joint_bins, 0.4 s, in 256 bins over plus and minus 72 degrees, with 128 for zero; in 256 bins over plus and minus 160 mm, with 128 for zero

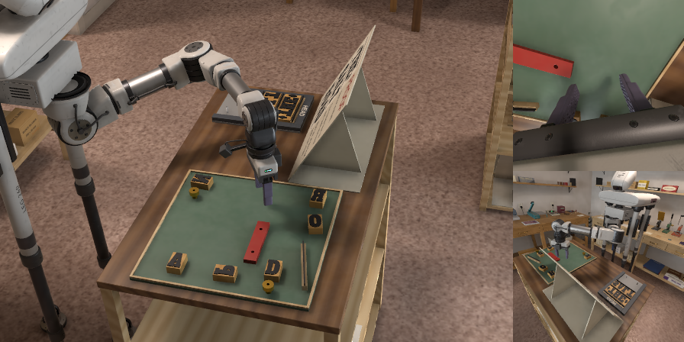R joints -47 101 84 99 79 94 95, 752 -31 74, 0 0 -100, -53 85 0, 62. Torso joints 612. Base. Camera 1181 -1363 1226, -25 75 -61, 96 28 -5

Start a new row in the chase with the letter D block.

163 127 132 100 131 129 149 143 128 128 128 128
